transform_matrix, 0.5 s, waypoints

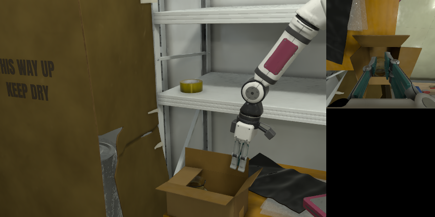R 567 339 208, 12 13 -98, -74 67 0, 20. Camera -443 790 714, 94 -20 -28, -22 -97 -5
matrix: -0.662 -0.740 0.119 0.567 -0.728 0.672 0.134 0.339 -0.179 0.002 -0.984 0.208; gripper: 0.020

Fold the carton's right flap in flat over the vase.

matrix: -0.669 -0.740 0.063 0.505 -0.737 0.672 0.071 0.269 -0.094 0.001 -0.996 0.193
